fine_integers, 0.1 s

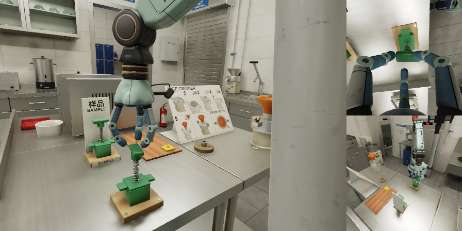R 288 255 180, -1 1 -100, -87 49 1, 42, tips 0 -29 147, 25 15 146, -25 15 147. Base. Camera -150 365 356, 87 -42 -24, -43 -90 4
28752,25546,17958,15848,-27120,-150,4159,0,-2866,14670,2501,1457,14641,-2478,1463,14658,0,0,0

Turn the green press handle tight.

28953,25632,17914,20650,-23633,-132,4127,0,-2863,14675,2454,1379,14667,-2486,1473,14653,-3,-14,-5
